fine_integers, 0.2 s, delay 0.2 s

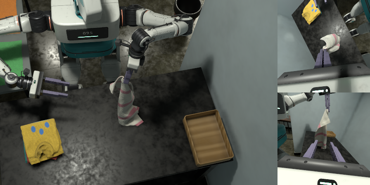R 392 -128 265, 18 96 -22, 98 -17 7, 53. L 439 159 407, 26 -22 -94, -92 23 -30, 3. Base. Camera 1182 7 1882, -41 12 -90, 13 99 7
39207,-12790,26482,-14879,-13203,-12648,5295,43850,15858,40654,-18365,24058,-5135,263,0,0,0

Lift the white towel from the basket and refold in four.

38763,-10381,27071,-13906,-12106,-13413,5295,44322,15477,40624,-15789,26155,-4795,61,-9,-1,0
